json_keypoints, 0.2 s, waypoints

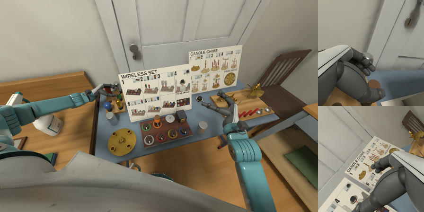R 492 -120 261, 61 79 -6, 79 -61 -6, 96, tips 15 -12 123, 21 106 124, 4 106 125. L 530 441 108, 44 -75 -49, -87 -50 -3, 43, tips 15 -18 125, 21 -76 125, 4 -76 125. Base. Camera 123 21 626, 58 17 -80, 28 -96 0
{"right": {"points": [418.7, -215.3, 267.5, 445.8, -84.8, 264.0, 537.5, -155.6, 257.5], "thumb": [15.0, -12.0, 123.1], "index": [21.2, 105.6, 124.3], "middle": [4.0, 106.3, 125.3]}, "left": {"points": [476.3, 531.1, 167.0, 502.0, 425.6, 107.0, 557.0, 457.0, 108.8], "thumb": [15.4, -17.6, 124.7], "index": [21.3, -75.9, 125.4], "middle": [4.0, -76.0, 125.4]}, "base": [0.0, 0.0, 0.000]}

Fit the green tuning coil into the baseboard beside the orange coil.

{"right": {"points": [418.5, -215.2, 267.6, 445.6, -84.8, 264.1, 537.3, -155.5, 257.6]}, "left": {"points": [478.6, 526.4, 144.2, 504.3, 421.0, 83.9, 559.5, 452.6, 85.8], "thumb": [15.3, -17.7, 124.7], "index": [21.5, -76.3, 125.4], "middle": [4.7, -76.7, 125.4]}}
